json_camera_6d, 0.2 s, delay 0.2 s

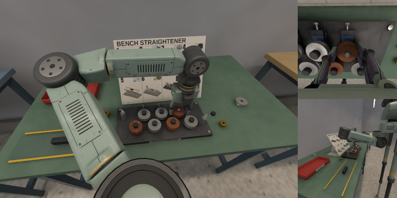R 131 52 542, 0 66 75, 99 -8 7, 53. Base. Head -7 49. Camera 496, 0 -66 -75
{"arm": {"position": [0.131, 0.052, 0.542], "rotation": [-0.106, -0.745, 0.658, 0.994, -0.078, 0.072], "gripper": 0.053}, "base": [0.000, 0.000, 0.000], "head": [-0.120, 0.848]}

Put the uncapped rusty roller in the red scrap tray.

{"arm": {"position": [0.109, 0.012, 0.493], "rotation": [-0.107, -0.746, 0.658, 0.994, -0.079, 0.072], "gripper": 0.042}, "base": [0.000, 0.000, 0.000], "head": [-0.121, 0.848]}
